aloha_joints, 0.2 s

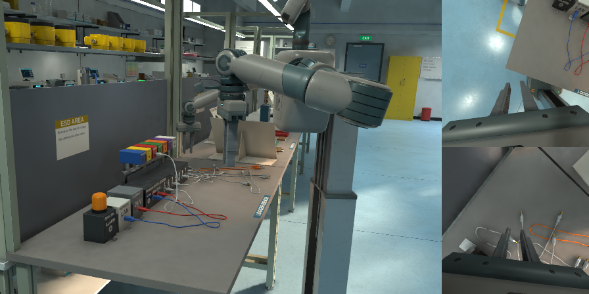R joints 65 77 -90 85 79 -65 87, 504 -663 914, 2 -11 -99, -97 -26 1, 27. L joints 128 99 -116 134 -86 103 -132, 334 496 1149, 0 0 -100, 20 -98 0, 27. Torso joints 852. Base. Camera 392 1532 1405, -3 -98 -21, -100 3 4
[2.238, 1.727, -2.019, 2.342, -1.494, 1.790, -2.297, 0.21, 1.140, 1.340, -1.568, 1.482, 1.380, -1.142, 1.518, 0.21, 0.852, 0.000, 0.000, 0.000]

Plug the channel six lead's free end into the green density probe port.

[2.238, 1.726, -2.020, 2.342, -1.494, 1.789, -2.297, 0.21, 1.096, 1.389, -1.622, 1.723, 0.911, -1.139, 1.824, 0.21, 0.852, 0.000, 0.000, 0.000]
